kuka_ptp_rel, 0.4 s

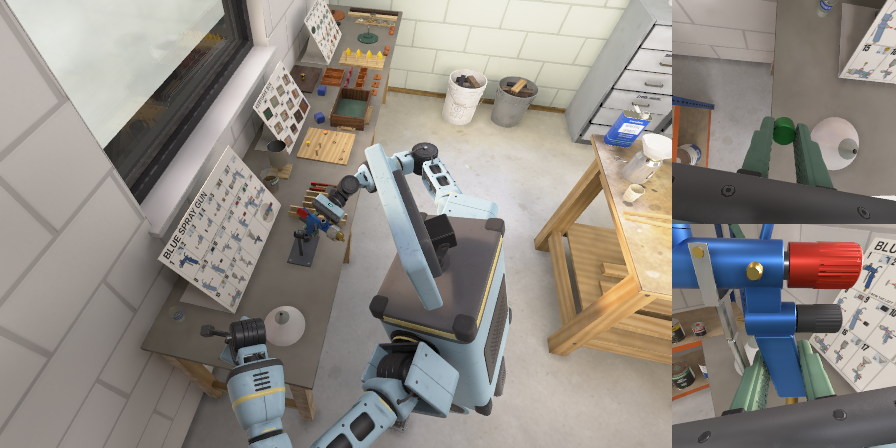R joints 105 58 -88 113 141 -24 104, 501 -91 1066, 23 93 -27, 96 -17 23, 28. L joints 148 72 -112 119 86 -78 53, 490 360 1086, 43 0 -90, 9 -99 4, 21. Torso joints 438. Base. Camera 92 540 2079, 27 -54 -79, -89 -45 1

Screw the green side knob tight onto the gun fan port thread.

R: PTP_REL {A1 4.56, A2 -0.49, A3 -4.56, A4 -1.40, A5 -4.12, A6 5.21, A7 6.78}
R: GRIP(0.2)
L: GRIP(13.4)
